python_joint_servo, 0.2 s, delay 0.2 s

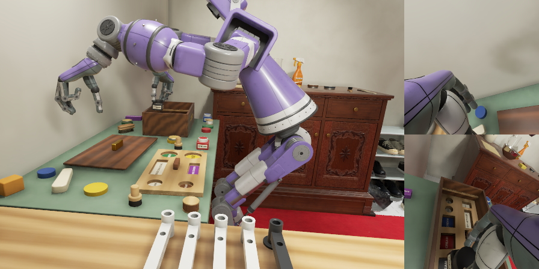R joints 130 3 -101 95 111 -107 -151, 396 20 906, 7 8 -99, -46 -88 -11, 36, tips 11 1 124, 21 52 124, 5 52 123, -10 40 66. L joints 57 76 -14 105 57 -75 40, 516 454 933, 0 0 -100, -93 -36 0, 53, tips 15 5 124, 21 -62 126, 4 -63 125, -10 -41 66. Torso joints 358. Base. Camera 123 1139 1072, 8 -96 -27, -100 -9 4
right.servo_j([2.266, 0.054, -1.760, 1.656, 1.938, -1.866, -2.629])
right.gripper.move(0.036)
right.move_thumb(0.011, 0.001, 0.124)
right.move_index(0.021, 0.052, 0.124)
right.move_middle(0.005, 0.052, 0.123)
right.move_ring(-0.010, 0.040, 0.066)
left.servo_j([0.987, 1.331, -0.244, 1.840, 1.001, -1.316, 0.697])
left.gripper.move(0.053)
left.move_thumb(0.015, 0.005, 0.124)
left.move_index(0.021, -0.062, 0.126)
left.move_middle(0.004, -0.063, 0.125)
left.move_ring(-0.010, -0.041, 0.066)
torso.move(0.358)
base.move(0.000, 0.000, 0.000)

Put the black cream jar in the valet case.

right.servo_j([2.236, 0.046, -1.776, 1.652, 1.908, -1.847, -2.624])
right.gripper.move(0.021)
right.move_thumb(0.013, 0.020, 0.125)
right.move_index(0.020, 0.043, 0.120)
right.move_middle(0.005, 0.043, 0.118)
right.move_ring(-0.010, 0.040, 0.067)
left.move_thumb(0.015, 0.006, 0.124)
